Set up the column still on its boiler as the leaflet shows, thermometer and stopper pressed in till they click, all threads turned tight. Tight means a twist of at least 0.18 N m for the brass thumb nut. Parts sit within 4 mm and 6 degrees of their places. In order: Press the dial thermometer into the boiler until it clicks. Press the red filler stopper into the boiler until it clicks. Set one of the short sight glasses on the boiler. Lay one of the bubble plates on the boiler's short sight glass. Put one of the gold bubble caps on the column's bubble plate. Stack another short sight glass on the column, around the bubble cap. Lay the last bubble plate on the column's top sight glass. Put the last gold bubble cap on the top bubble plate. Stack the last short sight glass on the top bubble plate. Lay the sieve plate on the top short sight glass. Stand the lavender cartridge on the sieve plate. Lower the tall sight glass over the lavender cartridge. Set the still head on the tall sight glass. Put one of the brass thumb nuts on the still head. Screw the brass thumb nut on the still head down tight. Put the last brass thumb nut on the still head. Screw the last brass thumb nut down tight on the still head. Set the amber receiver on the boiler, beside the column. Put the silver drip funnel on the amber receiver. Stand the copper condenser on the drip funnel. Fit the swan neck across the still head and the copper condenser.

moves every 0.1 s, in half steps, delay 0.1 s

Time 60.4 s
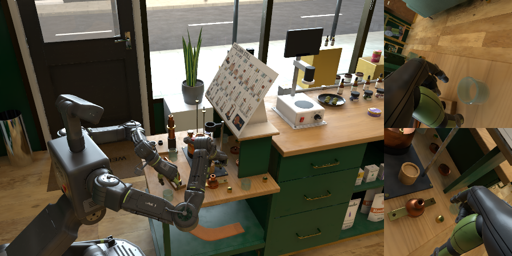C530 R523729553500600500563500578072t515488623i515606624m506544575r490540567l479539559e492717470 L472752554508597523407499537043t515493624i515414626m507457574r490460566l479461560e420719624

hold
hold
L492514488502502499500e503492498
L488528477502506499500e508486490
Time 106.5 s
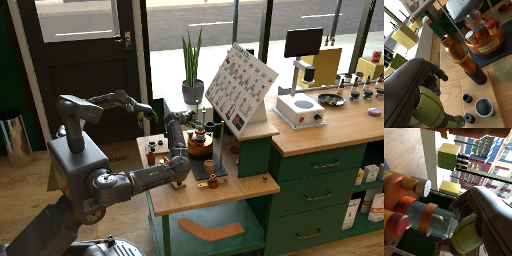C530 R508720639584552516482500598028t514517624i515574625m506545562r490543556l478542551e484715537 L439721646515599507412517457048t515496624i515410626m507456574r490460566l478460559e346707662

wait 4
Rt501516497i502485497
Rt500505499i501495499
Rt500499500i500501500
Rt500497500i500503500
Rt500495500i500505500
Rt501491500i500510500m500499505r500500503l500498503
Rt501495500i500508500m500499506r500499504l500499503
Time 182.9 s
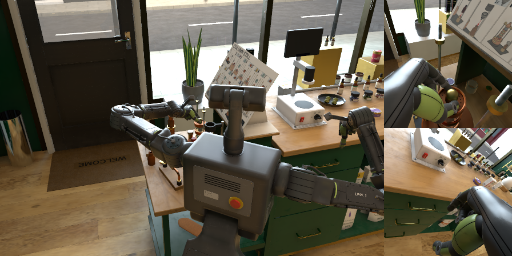C530 R652682544505598517526482595040t515509624i515585625m506543574r490540566l478540560e660689458 L506712640565575511510506401009t516470624i515437625m506455563r490457556l478459551e425663556

Lt501499500i501500500
Lt501501500i500498500
Lt501503500i501496500
Li500497500
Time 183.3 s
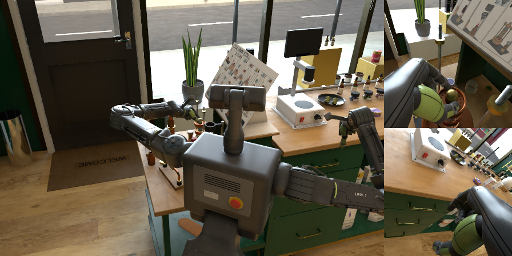C530 R652682543505598517526482595040t515509624i515585625m506543574r490540566l478540560e660689458 L506712640565575511510506401013t516472624i516434625m506455563r490457556l478459551e425663556

hold
Lt499501500i499498500m500501505r500501502l501502502
Lt499501500m500501506r500502506l500502505
L501496497t499502500m500500506r500501504l501502505
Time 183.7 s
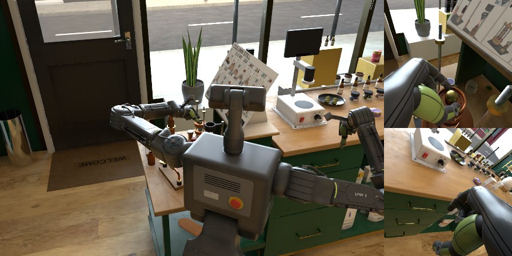C530 R652682543505598517526482595040t515509624i515585625m506543574r490540566l478540560e660689458 L506712640565575511510506401016t516474624i515431625m506456567r490458558l479460553e425663556

L501492497i500499500m500500503r500501503l500501503
L501486497t499502500i500498500m500500502r500502503l500500502
L499480498m500500502r500502504l500500502
L499474498t499503500i500498500m500500502
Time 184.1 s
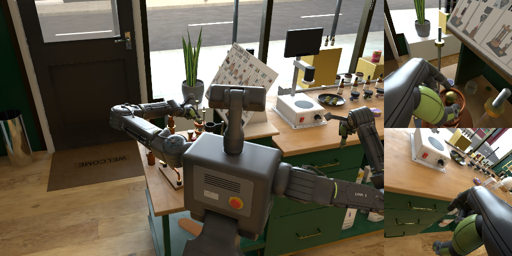C530 R652682544505598517526482595040t515509624i515585625m506543574r490540566l478540560e660689458 L506710640565575511510506401019t515476624i515429625m507456570r490461563l478461557e425663555

L499470498m500500502r500500502l501500502
L501474497m500500502r500499501
Lm500500502r500499501
Lm500500502r500499501l500500501
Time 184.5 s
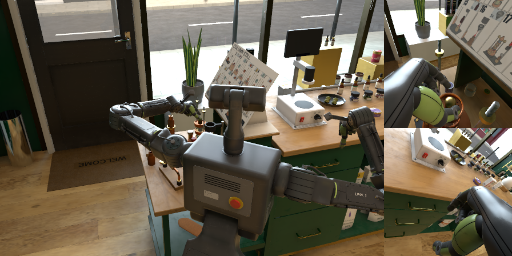C530 R652682543505598517526482595040t515509624i515585625m506543574r490540566l478540560e660689458 L506705640565575511510506401021t515479624i515428625m507456573r490460565l479461559e425662555

L499498498
hold
L497490495501502504500i500499500
L493480490499502513500
L491476487496502519500
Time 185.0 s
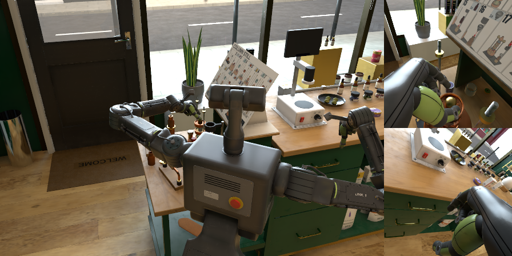C530 R652682544505598517526483595040t515509624i515585625m506543574r490540566l478540560e660689458 L505704639562578510509506401022t515479624i515427625m507457574r490460566l479461560e425662554

L487480484494500523500
L488484482492502529500t500501500
L489488479493502533500
L488492474494504535500t500503500i500498500
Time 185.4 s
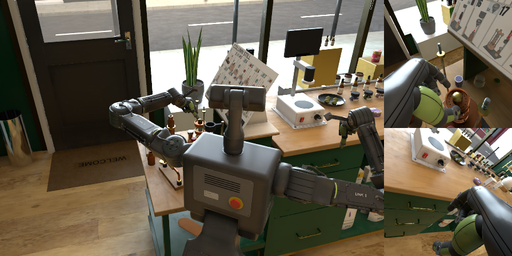C530 R652682544505598517526483595040t515509624i515585625m506543574r490540566l478540560e660689458 L502701635545589505507503400023t515479624i515427625m507456574r490460566l479461560e426659555

L488496470496504534500
L487504465498504534500t500504500i500496500e507480503
L488510463500506536500
L490516459501510535500t500504500i500496500
